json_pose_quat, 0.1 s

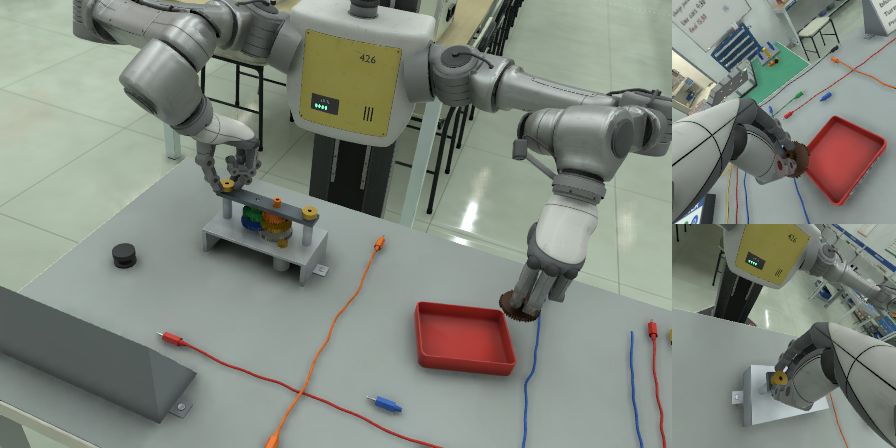R 582 -83 123, 0 0 -100, -80 60 0, 16, tips 16 34 134, 25 68 135, 6 65 135, -11 44 68. L 673 403 128, 0 0 -100, -100 10 0, 9, tips 16 -36 134, 26 -63 136, 7 -61 136, -11 -46 63. Camera 1286 244 648, -78 -15 -61, -27 96 11
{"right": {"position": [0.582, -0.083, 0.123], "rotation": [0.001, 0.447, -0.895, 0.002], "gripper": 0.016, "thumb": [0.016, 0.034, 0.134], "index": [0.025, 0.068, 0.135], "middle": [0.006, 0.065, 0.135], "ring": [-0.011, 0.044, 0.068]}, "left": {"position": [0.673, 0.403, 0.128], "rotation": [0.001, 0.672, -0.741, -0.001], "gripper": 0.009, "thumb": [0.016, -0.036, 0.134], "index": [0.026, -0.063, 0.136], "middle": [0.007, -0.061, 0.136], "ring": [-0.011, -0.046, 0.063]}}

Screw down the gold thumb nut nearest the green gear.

{"right": {"position": [0.582, -0.084, 0.123], "rotation": [-0.001, 0.262, -0.965, 0.003], "gripper": 0.001, "thumb": [0.017, 0.050, 0.129], "index": [0.024, 0.061, 0.133], "middle": [0.006, 0.058, 0.132], "ring": [-0.011, 0.044, 0.065]}, "left": {"gripper": 0.000, "thumb": [0.016, -0.043, 0.132], "index": [0.025, -0.058, 0.135], "middle": [0.007, -0.059, 0.135]}}
